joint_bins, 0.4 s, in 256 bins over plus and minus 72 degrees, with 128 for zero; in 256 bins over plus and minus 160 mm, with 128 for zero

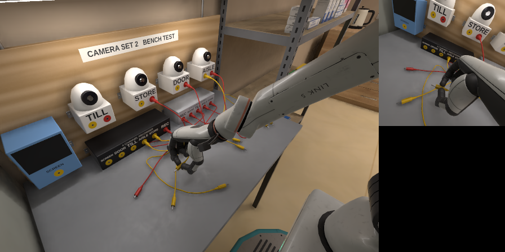R joints -11 -1 139 79 4 -62, 532 147 858, 4 24 -97, 100 -2 3, 0, tips 24 52 154, 27 77 156, 9 64 89, -14 61 79, -32 60 72. Torso joints 438. Base. Camera 240 401 1344, 55 -55 -63, -71 -71 0

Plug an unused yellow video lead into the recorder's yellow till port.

105 133 124 157 89 159 1 128 128 128 128 128 128 128 128 128 128 128 128 128 128 128 128 128 128 128
